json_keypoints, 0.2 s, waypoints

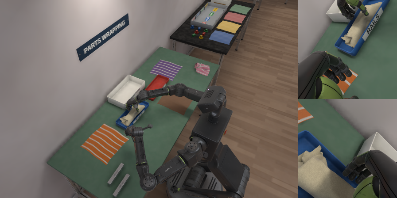R 652 6 69, 0 1 -100, 99 16 1, 59, tips 8 -1 124, 21 72 125, 4 72 125, -13 72 122, -28 70 110. L 464 240 129, -1 0 -100, -86 50 1, 38, tips 15 -20 124, 21 -73 125, 4 -73 125, -12 -74 121, -27 -76 109. Base. Camera -80 890 1407, 37 -58 -73, -85 -53 -1
{"right": {"points": [651.5, 5.4, 189.1, 613.2, -0.3, 68.9, 690.8, 12.5, 69.3], "thumb": [8.0, -1.3, 123.6], "index": [21.1, 72.4, 125.3], "middle": [4.1, 72.3, 125.5], "ring": [-12.7, 72.0, 121.5], "little": [-27.9, 70.0, 109.5]}, "left": {"points": [464.9, 239.6, 249.2, 439.1, 254.6, 129.4, 489.5, 225.2, 129.0], "thumb": [14.8, -20.1, 124.2], "index": [21.1, -73.5, 125.4], "middle": [4.0, -73.3, 125.1], "ring": [-12.2, -73.9, 121.4], "little": [-27.3, -75.8, 109.3]}, "base": [0.0, 0.0, 0.000]}

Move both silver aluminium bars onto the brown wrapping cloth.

{"right": {"points": [649.1, 2.4, 209.3, 610.7, -3.4, 89.1, 688.1, 9.4, 89.4], "thumb": [8.2, -1.4, 123.5], "index": [21.1, 72.4, 125.1], "middle": [3.9, 71.6, 125.4], "ring": [-13.0, 71.8, 121.8], "little": [-27.9, 70.1, 109.5]}, "left": {"points": [464.9, 239.5, 249.2, 438.9, 254.6, 129.4, 489.5, 225.2, 129.1], "thumb": [14.8, -19.4, 124.4], "index": [21.1, -73.2, 125.4], "middle": [4.4, -73.0, 125.0], "ring": [-12.1, -73.9, 121.3], "little": [-27.2, -75.4, 109.0]}}
